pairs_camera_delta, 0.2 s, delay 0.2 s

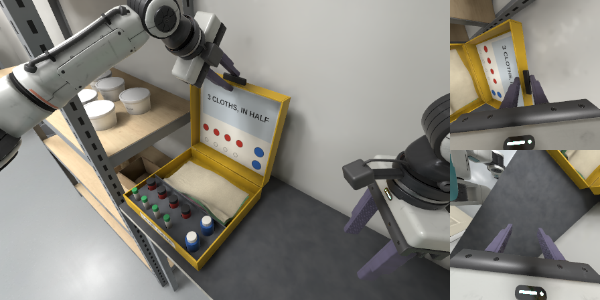R 236 173 381, 0 75 66, 13 -65 75, 69. L 14 -179 554, 47 12 88, 42 -90 -10, 29. Base. Head 3 41. Camera 553, 0 -75 -66

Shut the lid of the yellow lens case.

R: position x=+0 y=+0 z=+0 | L: position x=-12 y=+9 z=-11 rotation rx=+0.5 ry=+0.4 rz=-0.4 grip=-1 | base forward=+0 left=+0 turn_left=+0.0 | head pan=-0.1 tilt=+0.0
